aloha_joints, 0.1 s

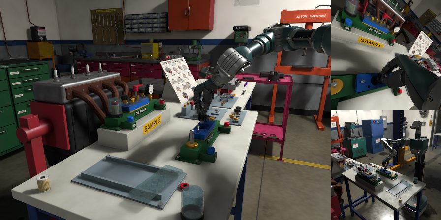R joints 94 53 -107 124 -135 89 -72, 506 -191 131, 4 -4 -100, 85 -53 6, 3, tips 15 38 124, 24 53 125, 6 57 126, -10 42 57, -22 41 52. Torso joints 726. Base. Camera 268 651 392, 41 -87 -28, -91 -42 -1
[1.639, 0.930, -1.872, 2.164, -2.359, 1.551, -1.257, 0.03, 0.015, 0.038, 0.124, 0.024, 0.053, 0.125, 0.006, 0.057, 0.126, -0.010, 0.042, 0.057, -0.022, 0.041, 0.052, 0.726, 0.000, 0.000, 0.000]

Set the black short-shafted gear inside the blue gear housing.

[1.622, 0.924, -1.876, 2.163, -2.370, 1.539, -1.246, 0.00, 0.015, 0.045, 0.122, 0.023, 0.052, 0.125, 0.006, 0.052, 0.124, -0.011, 0.043, 0.057, -0.021, 0.041, 0.052, 0.726, 0.000, 0.000, 0.000]
